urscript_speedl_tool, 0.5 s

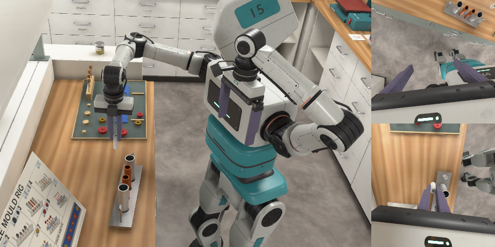R -187 981 1212, 0 100 1, 100 0 -4, 16. L 191 715 957, 0 100 0, -47 0 88, 128. Base. Camera 1169, 4 60 80, 100 -7 0

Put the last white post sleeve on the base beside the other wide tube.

speedl(in_tool([-0.237, 0.055, -0.016, 0.00, 0.00, 0.00]), a=5) # right
rq_move(255) # right
speedl(in_tool([0.000, 0.000, 0.000, 0.00, 0.00, 0.00]), a=5) # left
rq_move(0) # left
set_base([0.000, 0.000, 0.000])
